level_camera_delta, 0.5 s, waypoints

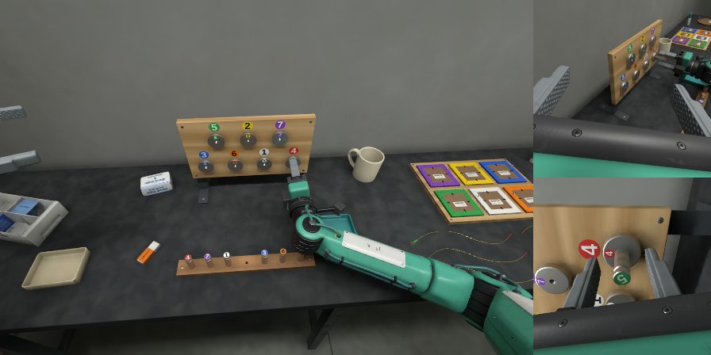R 80 503 506, -7 0 100, 20 98 1, 50. L -409 255 342, 78 17 61, 58 19 -79, 110. Camera 631, 0 73 69, 100 0 0

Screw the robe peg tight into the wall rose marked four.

R501500489504500442506 L500500500500500500500
